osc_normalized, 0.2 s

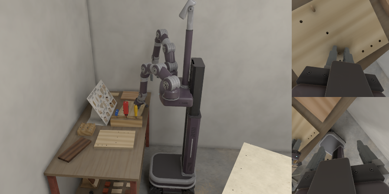R 209 -441 1007, 0 0 -100, -58 -81 0, 94. L 368 -178 796, 30 -36 -88, -74 -68 3, 22. Base. Camera 123 1761 1908, 7 -89 -45, -100 -8 0

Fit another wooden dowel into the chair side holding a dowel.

[0.000, 0.000, 0.000, 0.000, 0.000, 0.000, -1.00, 0.003, -0.003, 0.031, 0.000, 0.000, 0.000, 0.53, 0.000, 0.000, 0.000]
